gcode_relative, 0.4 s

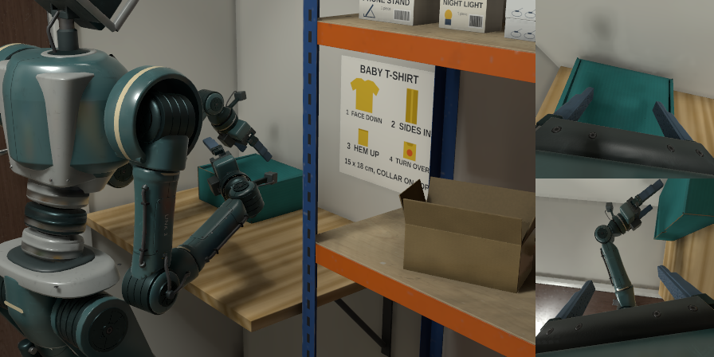R 389 -22 207, 48 88 8, 31 -8 -95, 110. L 674 120 147, 66 -14 -74, -21 -98 0, 104. Base. Camera -862 -1271 754, 71 63 -31, 66 -76 -1

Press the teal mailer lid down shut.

T2 G91 G1 X-44.2 Y15.5 Z30.7 A1.6 B-2.4 C-1.7 S110.0
